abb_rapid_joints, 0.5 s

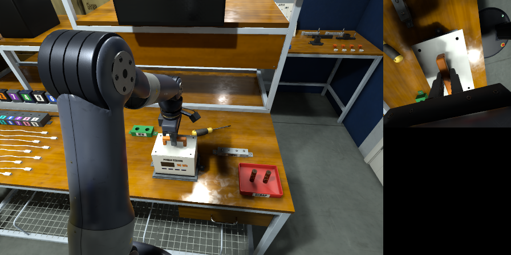R joints 6 32 88 0 60 -97, 500 -45 159, -1 1 -100, -100 -1 1, 16. Torso joints 575. Base. Camera -9 -187 710, 72 11 -68, 13 -99 -3
MoveAbsJ [6.0,32.4,88.1,0.5,60.1,-96.9], vmax, fine, tool0;
g_MoveTo 15.9;
Set_torso [575.4];
Set_base [0.0,0.0,0.0];

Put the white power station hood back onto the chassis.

MoveAbsJ [6.0,32.6,88.0,0.4,60.0,-96.9], vmax, fine, tool0;
g_MoveTo 30.8;
Set_base [-0.1,0.0,0.0];
